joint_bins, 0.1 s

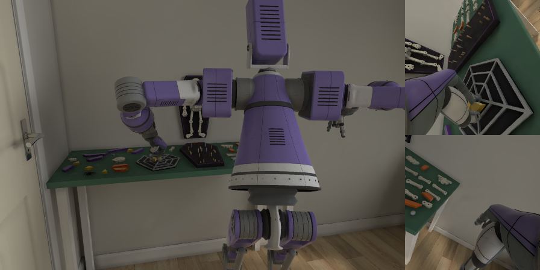R joints 115 113 -91 129 84 -50 8, 360 -406 161, 0 0 -100, 98 17 0, 72, tips 15 -12 123, 15 106 124, 6 44 74, -10 40 66. L joints 110 123 -118 122 86 -17 -62, 290 479 36, 30 40 -87, -72 69 7, 7, tips 15 -31 124, 15 -62 125, 7 -44 65, -10 -43 57. Torso joints 407. Base. Camera -942 205 469, 97 3 -25, 4 -100 1

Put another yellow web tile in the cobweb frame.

128 128 128 128 128 128 128 190 128 128 128 128 128 128 128 128 128 128 128 128 128 127 125 127 127 131 128 0 128 128 128 128 127 128 128 128 128 128 128 128 128 128 128 128
